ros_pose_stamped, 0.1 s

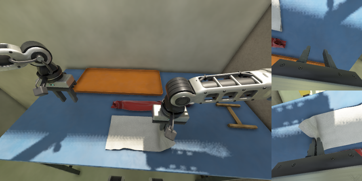R 314 -100 57, 0 1 -100, 1 100 1, 3. L 400 311 112, 0 0 -100, 1 100 0, 44. Base. Camera 121 4 459, 70 3 -71, 4 -100 0
right_pose: {position: {x: 0.3143, y: -0.1001, z: 0.0573}, orientation: {x: 0.004, y: 1.000, z: 0.005, w: 0.001}}
right_gripper: {position: 0.0035}
left_pose: {position: {x: 0.4002, y: 0.3105, z: 0.1118}, orientation: {x: 0.006, y: 1.000, z: 0.001, w: 0.001}}
left_gripper: {position: 0.0437}
base: {forward: 0.0000, left: 0.0000, turn_left: 0.000}

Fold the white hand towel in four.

right_pose: {position: {x: 0.3148, y: -0.0640, z: 0.0941}, orientation: {x: 0.004, y: 1.000, z: -0.008, w: 0.000}}
right_gripper: {position: 0.0000}
left_pose: {position: {x: 0.4002, y: 0.3105, z: 0.1116}, orientation: {x: 0.006, y: 1.000, z: 0.001, w: 0.001}}
base: {forward: -0.0001, left: 0.0000, turn_left: 0.000}
